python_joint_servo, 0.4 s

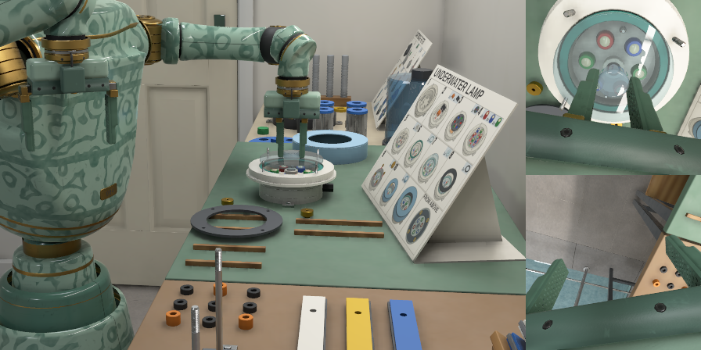R joints 125 83 -84 127 -127 144 -147, 358 -371 1038, -1 0 -100, 67 75 -1, 110. L joints 99 35 -83 102 128 -117 35, 511 144 914, 0 0 -100, 95 32 0, 32. Torso joints 232. Base. Camera 1089 -1316 1319, -39 88 -28, 91 40 0
right.servo_j([2.179, 1.453, -1.468, 2.217, -2.213, 2.507, -2.573])
right.gripper.move(0.110)
left.servo_j([1.726, 0.611, -1.442, 1.781, 2.226, -2.050, 0.612])
left.gripper.move(0.032)
torso.move(0.232)
base.move(0.000, 0.000, 0.000)

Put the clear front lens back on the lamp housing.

right.servo_j([2.175, 1.454, -1.469, 2.217, -2.212, 2.502, -2.571])
left.servo_j([1.674, 0.609, -1.416, 1.780, 2.189, -2.058, 0.611])
left.gripper.move(0.020)
